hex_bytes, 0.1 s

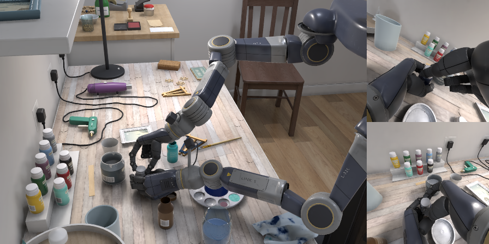R -110 691 850, -25 83 -50, -89 0 45, 23, tips 15 29 124, 26 65 125, 11 67 125, -9 40 60, -21 39 55. L -125 733 862, -66 41 63, 71 9 69, 14, tips 15 -32 124, 24 -63 126, 6 -59 126, -10 -40 66, -21 -39 60. Camera 768, 1 53 85, 100 -2 0

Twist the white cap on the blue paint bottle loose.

800800800800800800EB88098117ED80080080080080080080180B7E47FC80C7EE800800800800800800E9F8017D47F47FA8237F48008267F6800800800800800800
